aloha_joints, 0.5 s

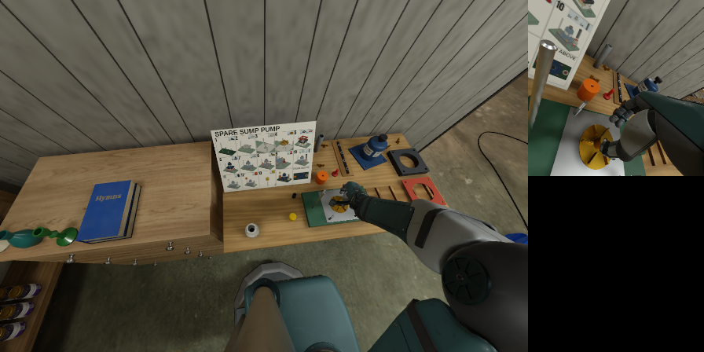R joints -60 32 121 -11 1, 305 460 945, 0 1 -100, 50 86 1, 37, tips 15 21 124, 24 73 126, 7 73 125. Torso joints 703. Base. Head 83 62. Camera -52 237 1635, 6 47 -88, 99 -12 0
[-1.052, 0.566, 2.114, -0.193, 0.011, 0.38, 0.015, 0.021, 0.124, 0.024, 0.073, 0.126, 0.007, 0.073, 0.125, 0.703, 0.000, 0.000, 0.000, 1.451, 1.081]

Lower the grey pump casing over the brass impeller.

[-1.179, 0.512, 1.955, 0.065, 0.006, 0.38, 0.015, 0.021, 0.124, 0.024, 0.073, 0.126, 0.007, 0.073, 0.125, 0.703, 0.000, 0.000, 0.000, 1.450, 1.081]
